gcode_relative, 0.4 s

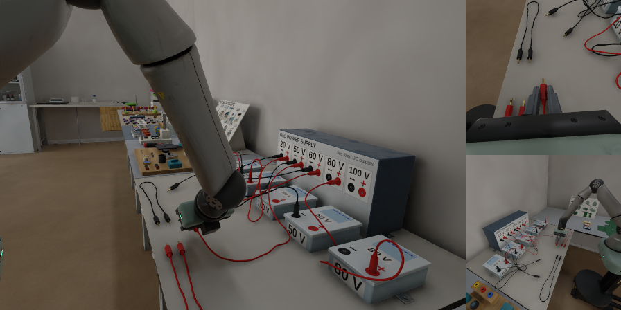R 509 41 43, 10 73 -68, 99 -9 5, 13. Base. Camera 236 -508 375, 55 80 -25, 83 -56 3

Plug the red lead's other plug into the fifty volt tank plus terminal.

G91 G1 X33.8 Y-26.5 Z18.0 A-13.9 B-4.3 C7.5 S0.0
